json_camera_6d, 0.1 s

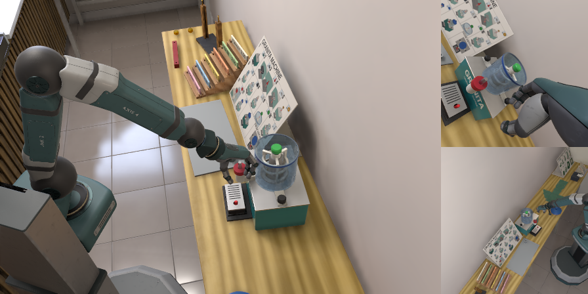R 53 86 1119, 15 80 58, 91 -34 23, 38, tips 15 21 124, 24 73 125, 7 73 125. Base. Camera 1954, -6 -67 -74
{"arm": {"position": [0.053, 0.086, 1.119], "rotation": [-0.377, -0.494, 0.784, 0.914, -0.335, 0.228], "gripper": 0.038, "thumb": [0.015, 0.021, 0.124], "index": [0.024, 0.073, 0.125], "middle": [0.007, 0.073, 0.125]}, "base": [0.000, 0.000, 0.000]}

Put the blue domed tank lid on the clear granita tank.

{"arm": {"position": [0.052, 0.145, 1.091], "rotation": [-0.173, -0.607, 0.776, 0.981, -0.176, 0.081], "gripper": 0.037, "thumb": [0.015, 0.020, 0.125], "index": [0.024, 0.074, 0.125], "middle": [0.007, 0.074, 0.125]}, "base": [0.000, 0.000, 0.000]}
